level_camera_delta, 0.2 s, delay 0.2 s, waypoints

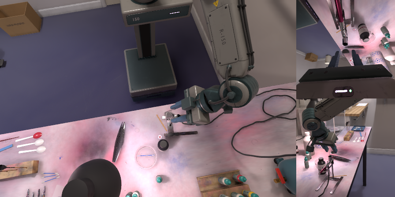R 69 521 161, -58 81 0, 0 0 -100, 38. Camera 697, -5 92 39, 100 5 0

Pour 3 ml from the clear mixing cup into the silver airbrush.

R501501499500500504499
